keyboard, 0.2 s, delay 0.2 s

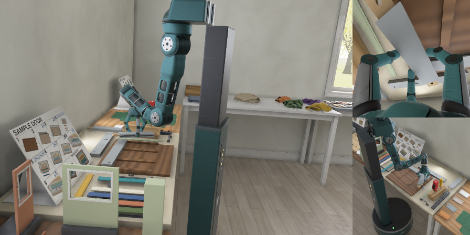R -193 496 1617, -1 100 1, -69 0 -73, 60, tips 0 -36 151, 38 22 152, -30 17 152. Base. Camera 1379, 2 24 97, 100 -7 0

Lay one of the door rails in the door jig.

> d25 f8 s4 e6 l1 x15
